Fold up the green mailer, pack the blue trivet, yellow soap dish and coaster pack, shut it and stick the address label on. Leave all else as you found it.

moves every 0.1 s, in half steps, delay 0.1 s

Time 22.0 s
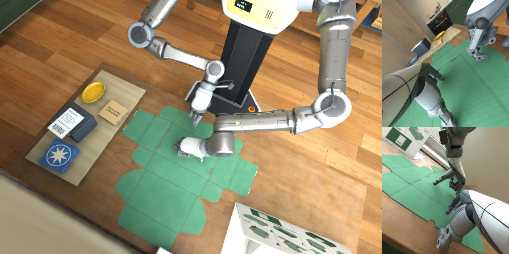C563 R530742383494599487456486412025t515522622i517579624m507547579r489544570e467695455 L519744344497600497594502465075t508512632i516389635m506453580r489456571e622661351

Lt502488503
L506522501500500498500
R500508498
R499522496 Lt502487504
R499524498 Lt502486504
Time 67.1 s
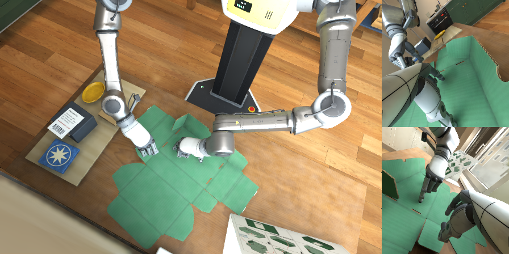C563 R479733343510599490570486430012t517532622i518573624m506547580r489543572e452634432 L518744343498600496594501466071t509509633i518390635m506453580r489456571e622660350

Li502512503
Li501512503
hold
R502500499
hold
Li501512503
R502500500
hold
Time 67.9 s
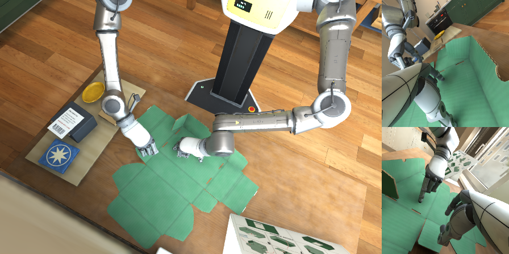C563 R479733343510599490570486430014t516529622i518573624m506547580r489543572e452634432 L518744344498600496594501465070t509509633i517391635m506453580r489456571e622660350

L510524502i501512502
Li500511502
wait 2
L510524502
Li500512503
hold
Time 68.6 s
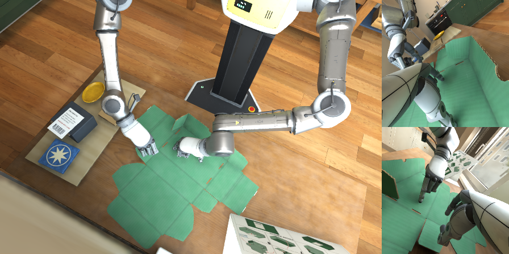C563 R479733343510599490570486430014t516529622i518573624m506547580r489543572e452634432 L518744344498600496593501464071t509509633i517391635m506453580r489456571e621660350

hold
hold
Li501511502
hold
Li501510502
Li501511502
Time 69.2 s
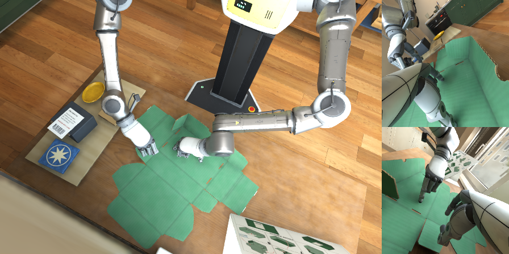C563 R479733343510599490570486430014t516529622i518573624m506547580r489543572e452634432 L518744344498600496593501464071t509509633i517391635m506453580r489456571e621660350

hold
Li500512503
hold
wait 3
Li501511502
hold
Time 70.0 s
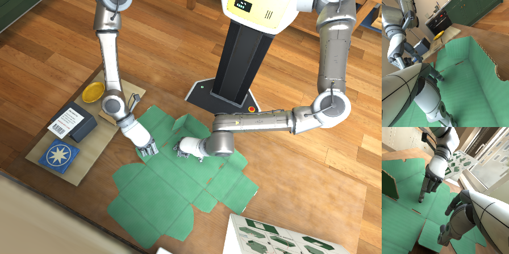C563 R479733343510599490570486430014t516529622i518573624m506547580r489543572e452634432 L518744344498600496593501464070t509509633i516391635m506453580r489456571e621660350

Li501510502
Li501511502
hold
Li500512503
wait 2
R476496521
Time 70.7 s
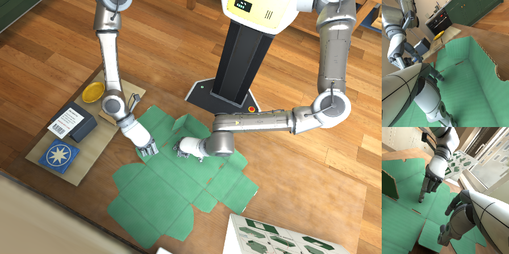C563 R479733343510599490570486430014t516529622i518573624m506547580r489543572e452634432 L518744344498600496593501464070t509509633i516391635m506453580r489456571e621660350

R453494542 Li501511502
R448504545
R461522534
R477548517
R494564507 L510524502502498499500
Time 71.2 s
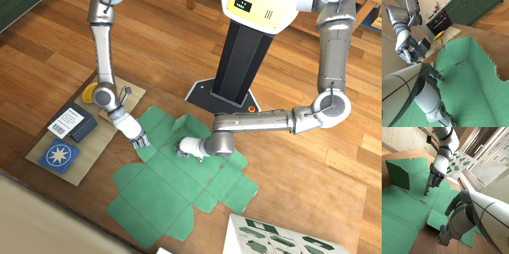C563 R468735352510599490570486430014t516529622i518573624m506547580r489543572e447637440 L518744344497600496593501464071t509509632i516391635m506453580r489456571e622660350

R502546500
R502516499
hold
hold
L510524502
hold
